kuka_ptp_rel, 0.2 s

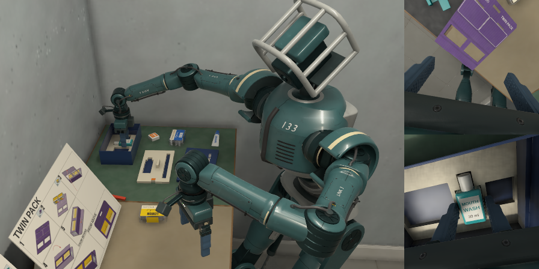R joints 74 71 -96 47 -79 71 3, 411 -660 27, 0 0 -100, -48 -88 0, 42. L joints 100 41 -84 97 -81 101 -122, 467 178 257, 0 0 -100, 0 -100 0, 110. Torso joints 387. Base. Camera 783 916 1061, -35 -77 -54, -90 43 -2

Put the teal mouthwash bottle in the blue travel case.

R: PTP_REL {A1 -0.02, A2 -0.03, A3 0.00, A4 -0.05, A5 0.02, A6 -0.01, A7 -0.03}
R: GRIP(49.9)
